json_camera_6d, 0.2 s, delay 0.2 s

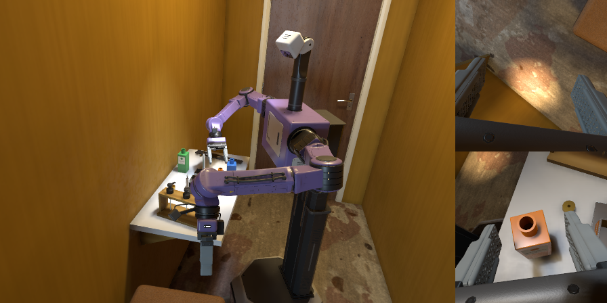R -47 48 1558, 12 92 -38, -98 4 -20, 70. L -58 298 823, -2 100 -4, -10 4 99, 94. Base. Camera 879, 5 -90 -43
{"right": {"position": [-0.047, 0.048, 1.558], "rotation": [0.171, -0.399, -0.901, -0.978, 0.041, -0.204], "gripper": 0.070}, "left": {"position": [-0.058, 0.298, 0.823], "rotation": [-0.994, -0.028, -0.103, -0.104, 0.039, 0.994], "gripper": 0.094}, "base": [0.000, 0.000, 0.000]}

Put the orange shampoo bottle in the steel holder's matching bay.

{"right": {"position": [-0.039, 0.056, 1.555], "rotation": [0.208, -0.400, -0.892, -0.965, 0.067, -0.255], "gripper": 0.070}, "left": {"position": [-0.058, 0.298, 0.823], "rotation": [-0.994, -0.028, -0.103, -0.104, 0.039, 0.994], "gripper": 0.094}, "base": [0.000, 0.000, -0.001]}
